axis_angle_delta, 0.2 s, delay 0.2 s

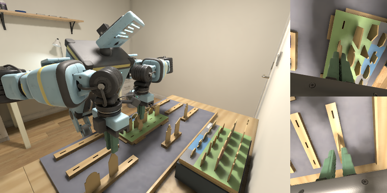R 585 -300 139, 0 0 -100, 100 1 0, 14. L 485 -62 112, 0 0 -100, -100 -1 0, 2. Base. Camera 885 -500 444, -61 71 -36, 75 66 3

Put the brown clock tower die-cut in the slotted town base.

right position: 0.0 0.0 -2.9; rotation: -0.90 0.44 0.00 0.5
left position: 0.0 0.0 -1.1; gripper: 0.0
